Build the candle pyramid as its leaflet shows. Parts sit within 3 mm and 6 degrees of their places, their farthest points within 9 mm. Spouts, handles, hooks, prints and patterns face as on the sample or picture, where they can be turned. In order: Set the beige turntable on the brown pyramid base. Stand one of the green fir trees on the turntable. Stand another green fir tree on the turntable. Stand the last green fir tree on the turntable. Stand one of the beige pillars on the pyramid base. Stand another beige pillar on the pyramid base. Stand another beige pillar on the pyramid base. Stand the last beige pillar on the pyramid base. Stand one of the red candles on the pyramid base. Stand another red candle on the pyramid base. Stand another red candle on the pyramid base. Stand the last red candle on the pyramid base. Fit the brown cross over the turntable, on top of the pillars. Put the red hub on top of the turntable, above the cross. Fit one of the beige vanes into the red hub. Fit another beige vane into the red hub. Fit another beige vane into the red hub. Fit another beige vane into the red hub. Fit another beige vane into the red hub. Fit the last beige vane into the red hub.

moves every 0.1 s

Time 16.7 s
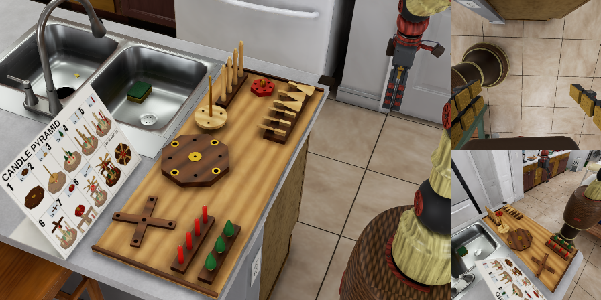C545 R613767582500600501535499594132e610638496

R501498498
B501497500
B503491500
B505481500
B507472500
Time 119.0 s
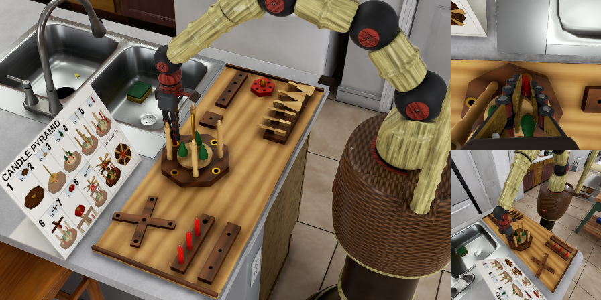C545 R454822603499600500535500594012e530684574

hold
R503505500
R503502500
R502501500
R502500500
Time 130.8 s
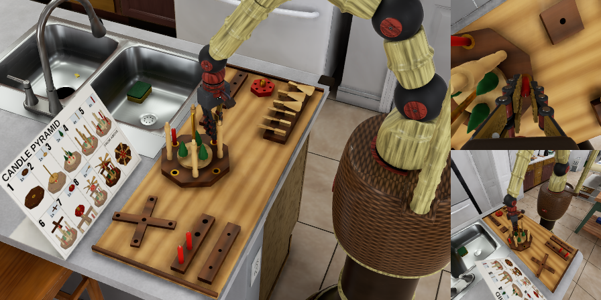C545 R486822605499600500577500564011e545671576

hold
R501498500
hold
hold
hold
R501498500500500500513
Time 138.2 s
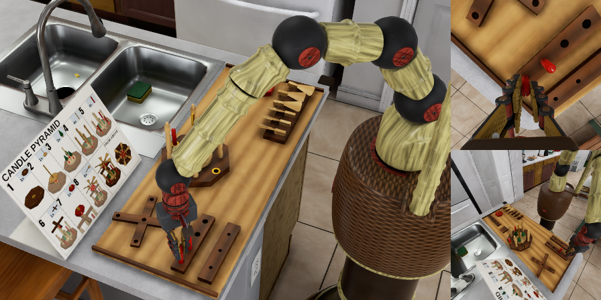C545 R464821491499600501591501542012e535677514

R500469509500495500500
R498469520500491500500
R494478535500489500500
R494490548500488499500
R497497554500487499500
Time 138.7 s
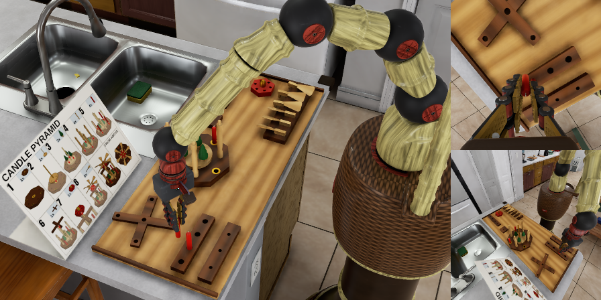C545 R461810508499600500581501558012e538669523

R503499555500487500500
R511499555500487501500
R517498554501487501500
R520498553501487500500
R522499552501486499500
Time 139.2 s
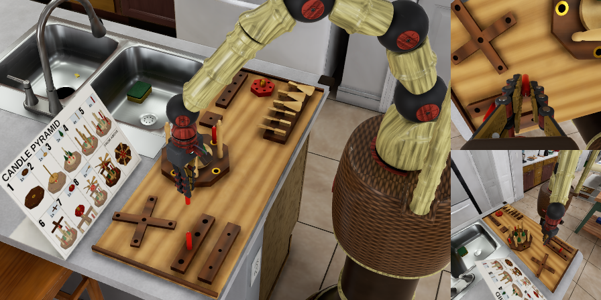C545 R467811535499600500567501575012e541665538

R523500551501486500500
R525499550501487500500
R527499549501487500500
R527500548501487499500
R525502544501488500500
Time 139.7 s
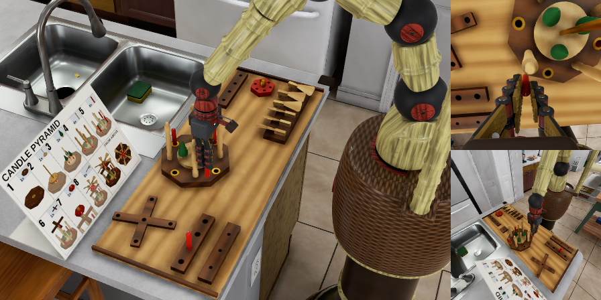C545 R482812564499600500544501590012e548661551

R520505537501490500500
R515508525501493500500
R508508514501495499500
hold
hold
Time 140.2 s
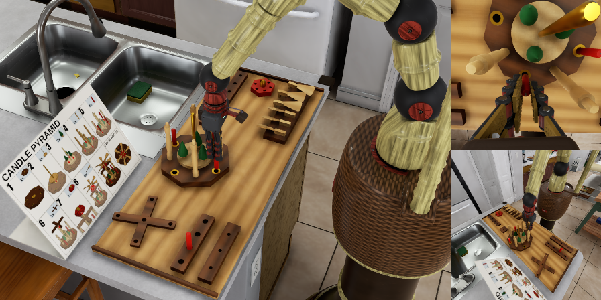C545 R487815574500600500534500594012e549662558

hold
hold
hold
R502503501500500502500
R502507500501500502500
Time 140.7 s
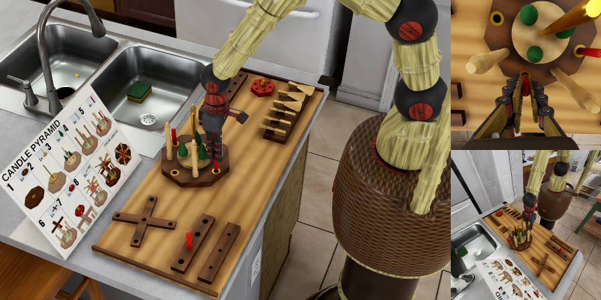C545 R487816573498600501535500594012e549662558

R502507500
R501506500501500501500
R501506500
R502506500
R502507501
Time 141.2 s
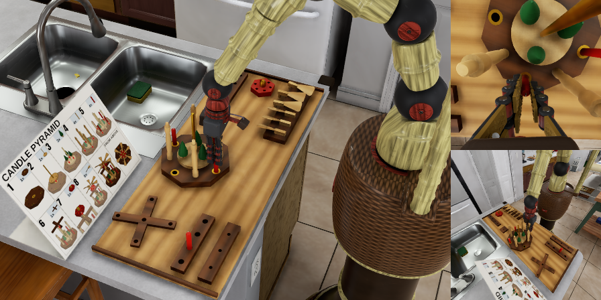C545 R487820573497600502535499594012e547664557

R503509501
R503510501500500499500
R503510500
R503508500
hold
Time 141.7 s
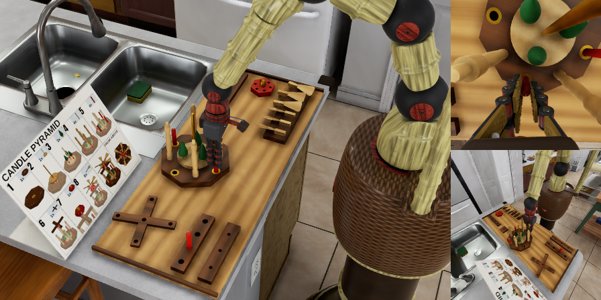C545 R487822573497600502534499594012e545666558

R503504501
R503502501
R502500501500500500500
hold
R502499501
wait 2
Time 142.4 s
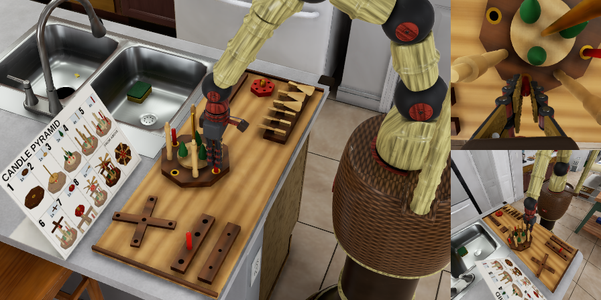C545 R487822573497600502535499594012e546666558

R502499501500500500513
hold
hold
hold
hold
hold
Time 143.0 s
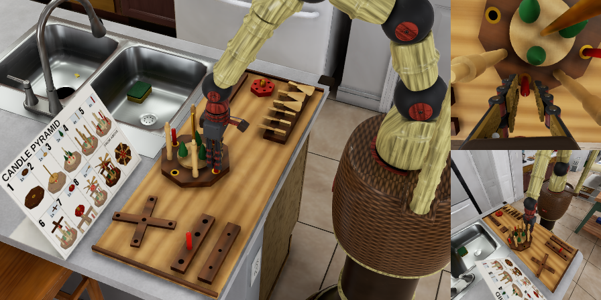C545 R487822573498600502535499594025e546666558

R501493500
R501485500
R501476499500500501505
R501471497
R498471486
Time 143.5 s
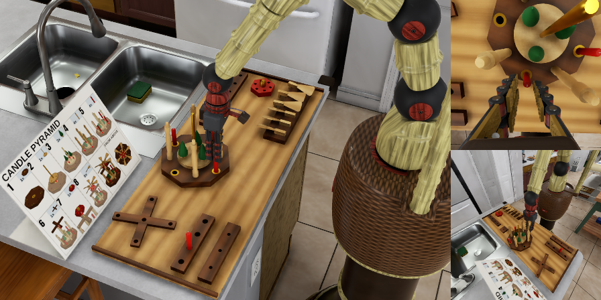C545 R487814572497600502535499594025e551660556

R494476469499500499500
R490483456
R487491449
R488497447
R489500447
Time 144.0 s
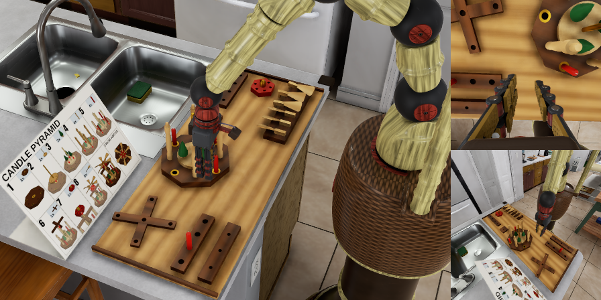C545 R481807549498600502534499594030e551657544

R489500448
R489500447499500499500
R489500447
R488500447498500500500
R489502450
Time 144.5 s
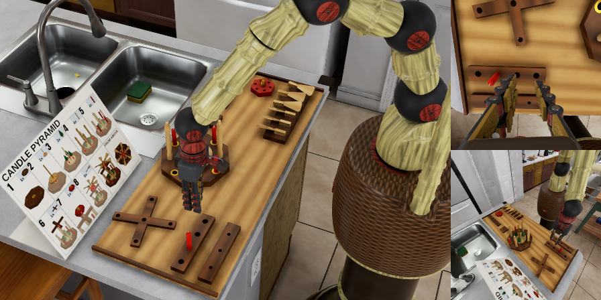C545 R473808517499600501535499594030e546661530

R490503454
R493506464
R495508477
R499507489499500500500
hold
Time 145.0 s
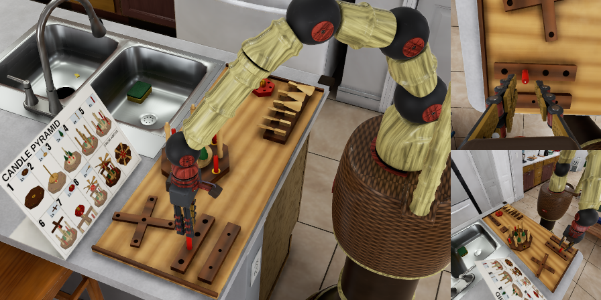C545 R469812503499600501535500594030e542667521

R501499501
hold
hold
R501505500
R501513500
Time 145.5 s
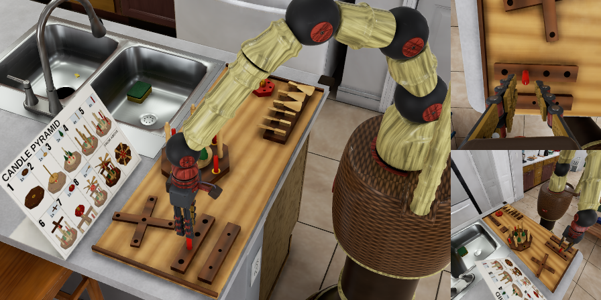C545 R469814503499600500535500594030e541667521

R502520501
R501523501
R502520501
R502513501
R501505500
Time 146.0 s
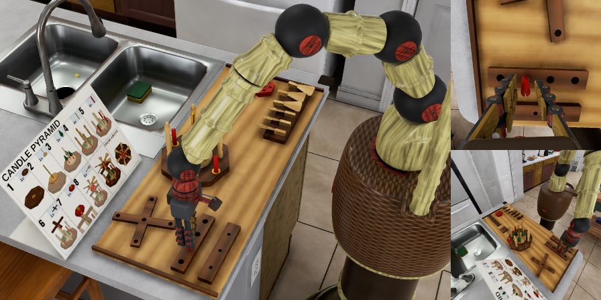C545 R469824503499600500535500594030e536674520

hold
R502498501
R502498501500500500470
hold
hold
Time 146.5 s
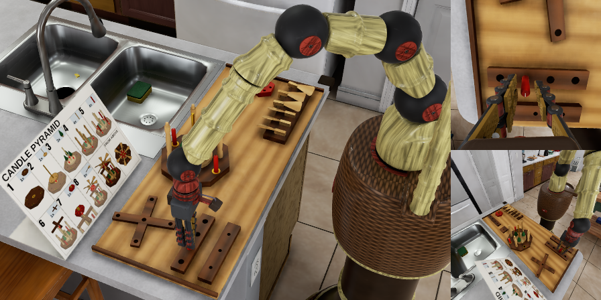C545 R469824503499600500535500594027e536674520

hold
hold
hold
hold
hold
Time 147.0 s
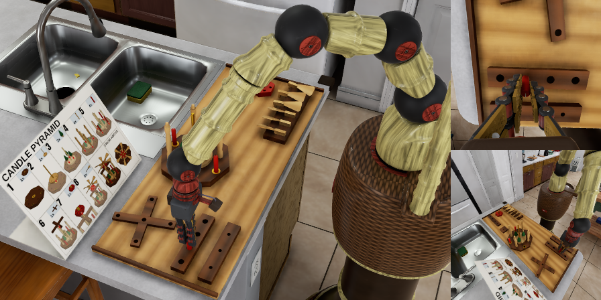C545 R469824503499600500535500594012e536674520

R501497501
R501490501
R501483502
R500480507
R499481515
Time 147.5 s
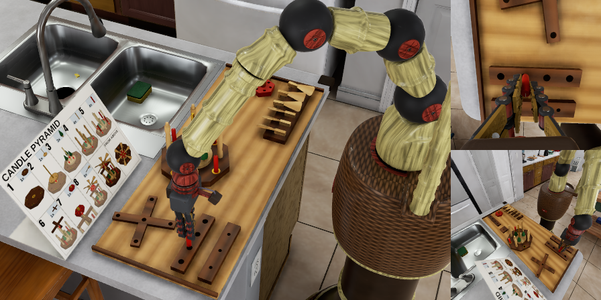C545 R469818505499600500535500594012e538671521

R496485529
R492489541
R491493548
R491495550
R491495551
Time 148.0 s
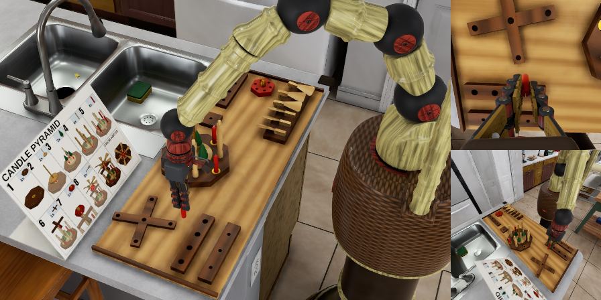C545 R464814528499600500535501594012e538668533

R491495551
R491495550
R491496550
R490496551500500501500
R491497550
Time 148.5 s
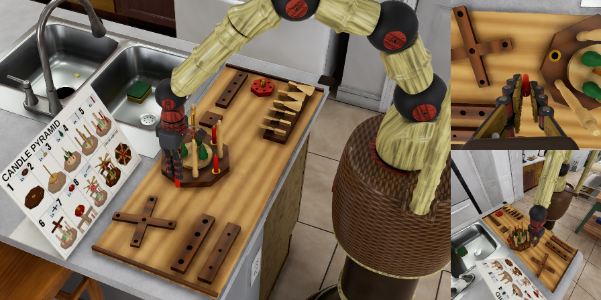C545 R459813556499600499535501594012e536670547

R493499546
R493501540
R496504528
R498505516
R500504506
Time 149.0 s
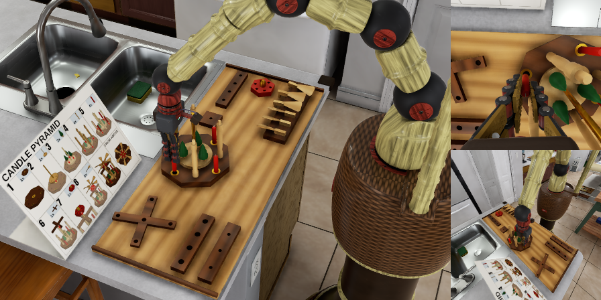C545 R456815571499600500535501594012e533674556

R501500502
hold
hold
hold
hold
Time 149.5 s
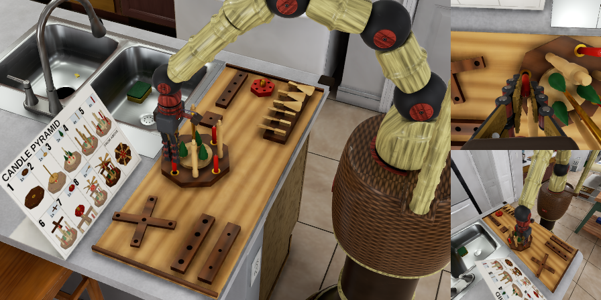C545 R456815572499600500535500594012e533674557

R501502501
R501506501
R501507501
R501505500
R502505500
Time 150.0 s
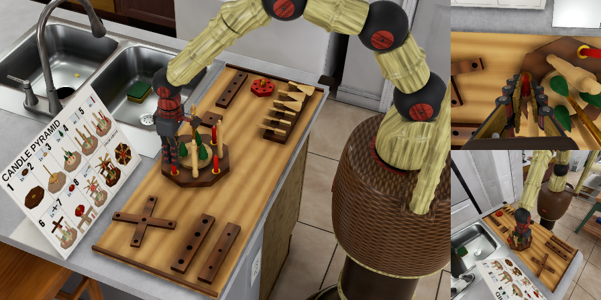C545 R456819572499600500535500594012e532676557

R503507500
R503508500
R503509500
R503511500500500499500
R503512500
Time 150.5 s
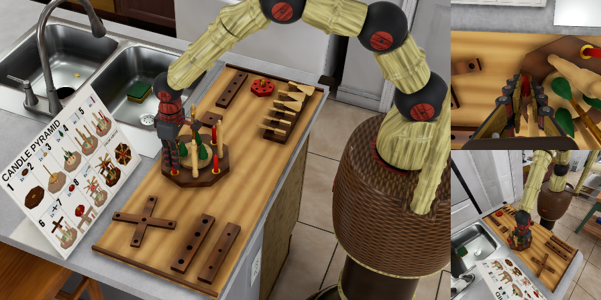C545 R456822572499600500535500594012e530679557

R504509500
hold
R503504500
R503502500
R502500500
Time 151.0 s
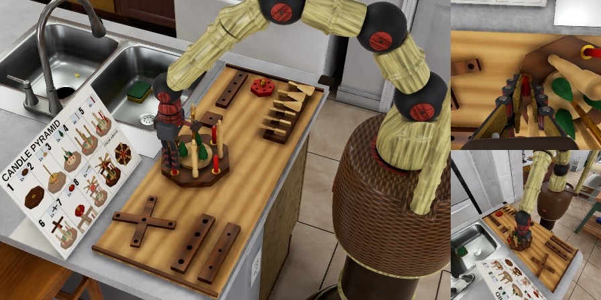C545 R456822572499600500535500594011e530679557

R502499500
hold
R502499501500500501500
hold
hold
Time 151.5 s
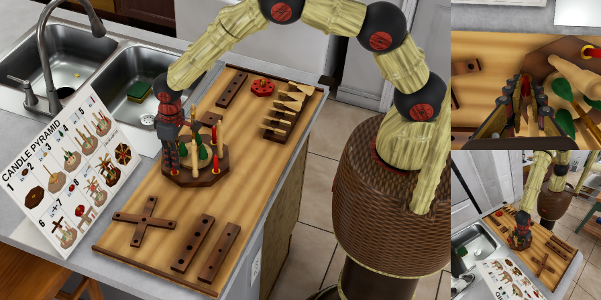C545 R456822572499600500535500594012e530679557

R502499500500500500513
hold
hold
hold
hold
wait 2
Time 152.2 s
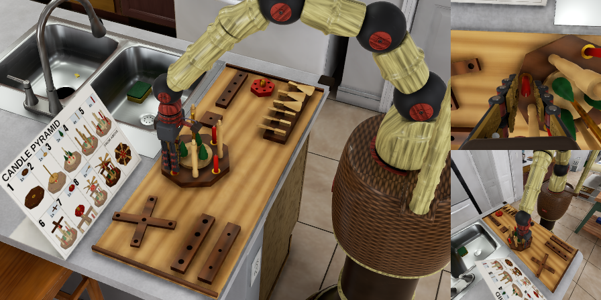C545 R456823572499600500535500594025e530679557

hold
R501497501
R501490501
R501482501500500500540
R501474499500502500540
R500472496500505500540
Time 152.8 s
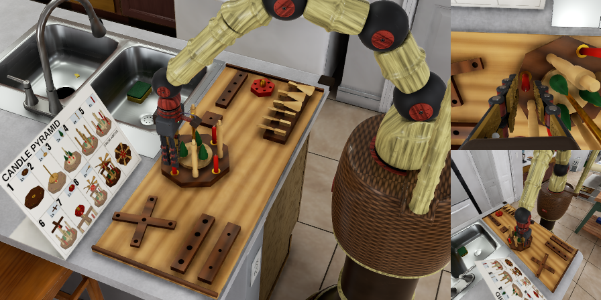C545 R456816572499600500536500593025e533675556

R493476484500508500540
R487485472499511500540
R482498461500514500540
R479506457500516500538
R478510455500517500500
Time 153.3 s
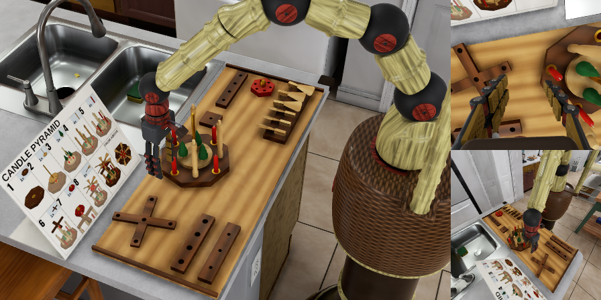C545 R449811558499600501553500585059e530676548

R480511456499517500500
R482514458499516501500
R482515461499515501500
R486520467499514501500
R489523474500513501500
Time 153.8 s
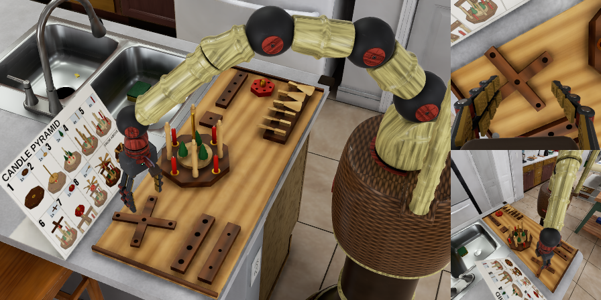C545 R436821533500600500578500563084e521687537

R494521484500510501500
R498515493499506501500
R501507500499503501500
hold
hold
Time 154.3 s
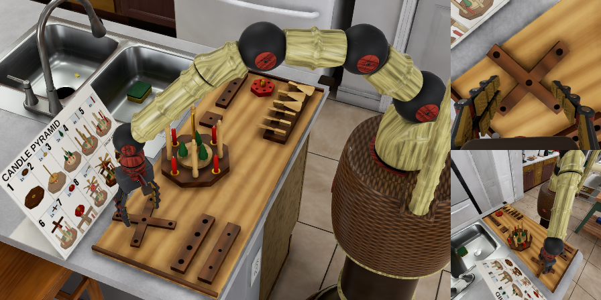C545 R434828529499600500584501554084e518694534

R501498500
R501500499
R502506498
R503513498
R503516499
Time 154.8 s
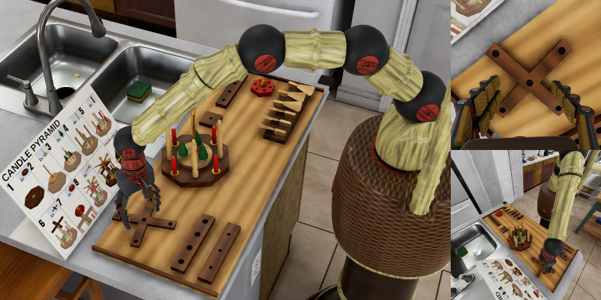C545 R434832528499600500584501554084e517696534

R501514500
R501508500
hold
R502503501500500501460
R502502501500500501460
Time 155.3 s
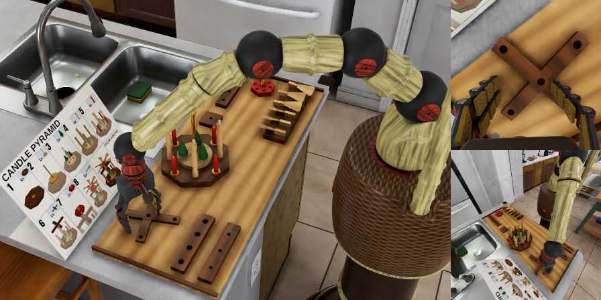C545 R434835528500600501584500554084e516699533

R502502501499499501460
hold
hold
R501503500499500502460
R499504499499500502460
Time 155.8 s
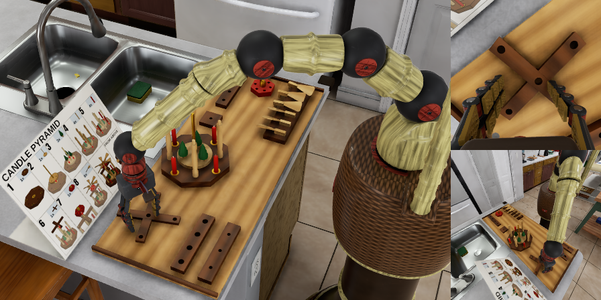C545 R435834528501600501584499554071e516699533

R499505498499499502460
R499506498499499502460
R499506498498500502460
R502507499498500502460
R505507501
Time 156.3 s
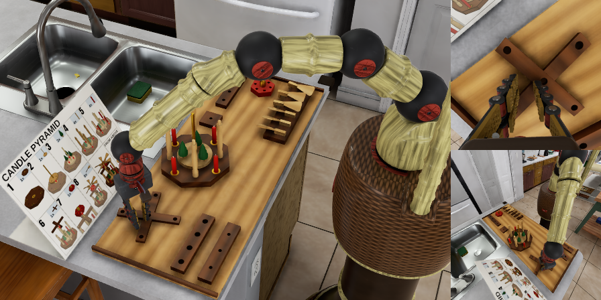C545 R433834528500600500584500554020e516699533

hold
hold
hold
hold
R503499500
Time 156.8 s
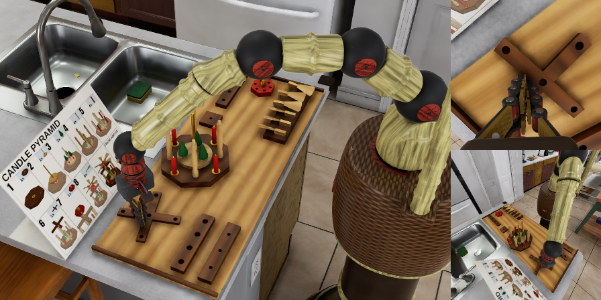C545 R434835528499600500584501554000e516699533

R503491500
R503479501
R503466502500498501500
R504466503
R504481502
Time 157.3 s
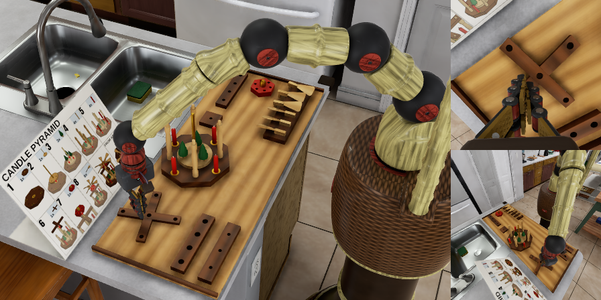C545 R434824528498600500583502556000e520690534

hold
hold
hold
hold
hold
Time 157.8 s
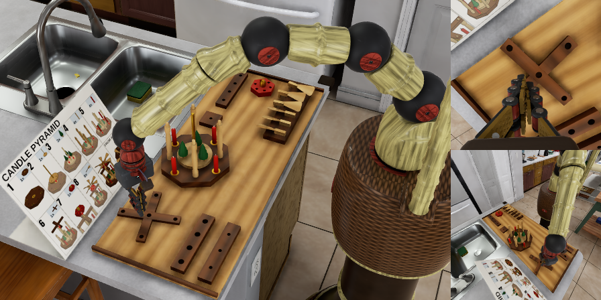C545 R434824528499600500583501556000e520690534

R506505505500500500540
R509512509500500500540
R509516510500501500540
R507513509500501500540
R506507505500500500540
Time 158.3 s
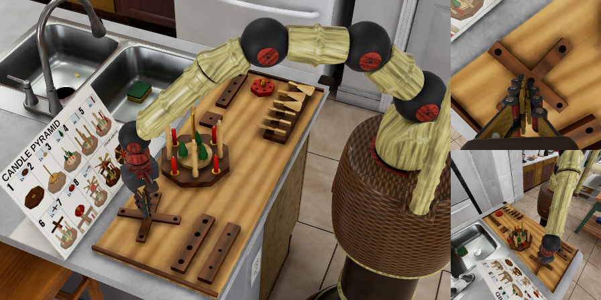C545 R437829531499600500583501555000e519693536

R504500502500500500540
R502497500500500501540
R502498500500500500540
R501498500500500500540
R500498501500500500540
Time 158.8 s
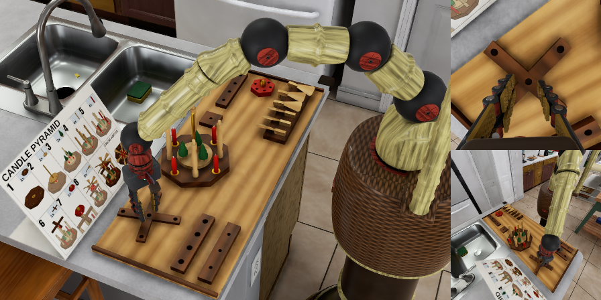C545 R438830532499600500583501555036e519693536

R501498501500500500540
R502498501500500500534
hold
R502498500
hold
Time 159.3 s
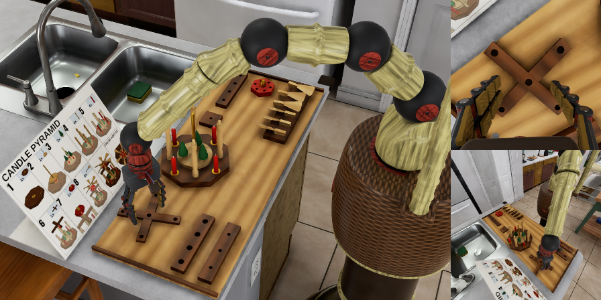C545 R438830532499600500583501555081e519693536

R501499500
R501504501
R502510501
R502513501
R501510500
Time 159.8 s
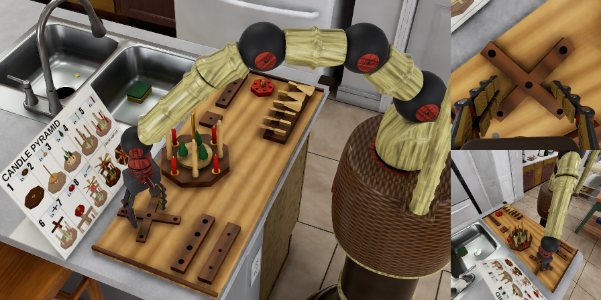C545 R438835532499600500583500555084e518696536

R502505500
hold
hold
R501497501500500501460
R501498501500500500460
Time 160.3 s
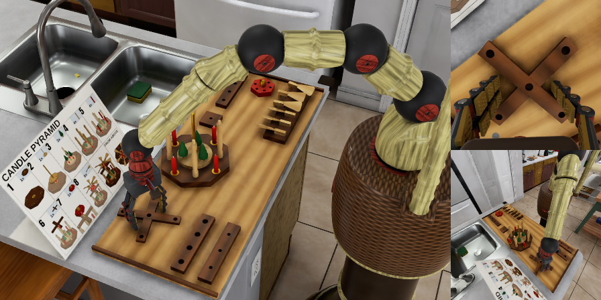C545 R438836532499600500583501555084e518696536

R501498501500500500460
hold
R502498501500500500460
R502498500500500500460
R502498500500500500460
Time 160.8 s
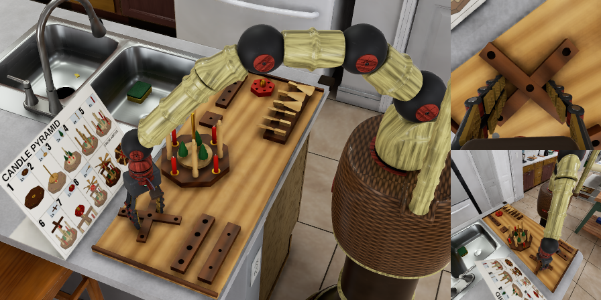C545 R438836532499600500583500555067e518697536

R502498500500500500490
R501498501500500500490
R501498501500500500490
hold
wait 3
R502490500
